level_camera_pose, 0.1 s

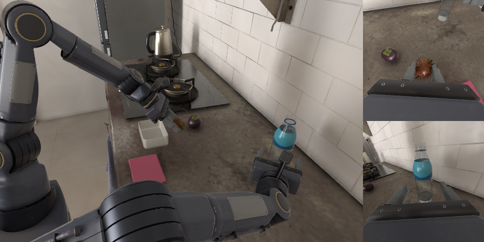R 290 463 522, 45 14 88, 89 0 -45, 88. L -6 492 715, 70 71 -7, -10 0 -99, 37. Camera 586, 1 55 83, 100 -2 0
R573616380545514588589500455088 L499623429570571493490500401037

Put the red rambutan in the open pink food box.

L487622435570571498498500400035
